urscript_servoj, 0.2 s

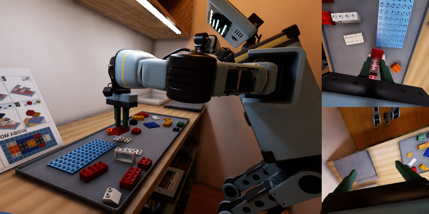R joints 151 46 -91 114 -59 102 -110, 401 -201 1125, -1 0 -100, 0 100 0, 110. L joints 115 68 -84 96 89 -93 -64, 503 430 919, 0 0 -100, 100 -5 0, 25. Torso joints 389. Camera 115 890 1125, 43 -87 -22, -89 -46 6
servoj([2.6390, 0.8108, -1.5802, 1.9832, -1.0300, 1.7785, -1.9125]) # right
rq_move(0) # right
servoj([2.0020, 1.1863, -1.4693, 1.6838, 1.5507, -1.6198, -1.1253]) # left
rq_move(198) # left
set_torso([0.389])

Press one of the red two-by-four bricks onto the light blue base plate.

servoj([1.9866, 1.2000, -1.4509, 1.5331, 1.5354, -1.6208, -1.1917]) # left
rq_move(221) # left
